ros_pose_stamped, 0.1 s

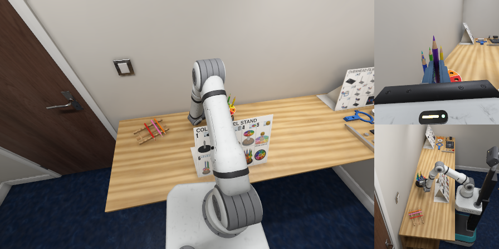R 645 -128 176, 53 -85 1, -85 -53 0, 10. Base. Camera 0 145 784, 62 -4 -78, -7 -100 0
pose: {position: {x: 0.6447, y: -0.1275, z: 0.1758}, orientation: {x: 0.616, y: -0.344, z: 0.620, w: 0.344}}
gripper: {position: 0.0100}
base: {forward: 0.0000, left: 0.0000, turn_left: 0.000}

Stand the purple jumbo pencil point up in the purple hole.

pose: {position: {x: 0.6448, y: -0.1285, z: 0.1495}, orientation: {x: 0.616, y: -0.343, z: 0.620, w: 0.343}}
gripper: {position: 0.0000}
base: {forward: 0.0001, left: 0.0000, turn_left: 0.000}
